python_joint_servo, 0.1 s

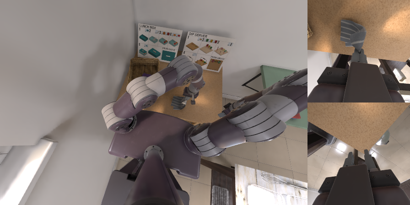R joints 44 31 32 102 0 13 -89, 309 -427 963, 1 -1 -100, 71 -71 1, 34. L joints -48 54 15 78 0 32 46, 375 -159 953, 0 -1 -100, -2 -100 1, 4. Torso joints 844. Base. Camera -3 11 1693, 35 9 -93, 25 -97 0
right.servo_j([0.761, 0.546, 0.564, 1.787, 0.001, 0.231, -1.550])
right.gripper.move(0.034)
left.servo_j([-0.833, 0.939, 0.263, 1.365, 0.005, 0.566, 0.804])
left.gripper.move(0.004)
torso.move(0.844)
base.move(0.000, 0.000, 0.000)

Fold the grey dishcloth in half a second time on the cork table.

right.servo_j([0.761, 0.546, 0.564, 1.787, 0.000, 0.230, -1.548])
left.servo_j([-0.785, 0.824, 0.293, 1.477, -0.001, 0.549, 0.763])
left.gripper.move(0.002)
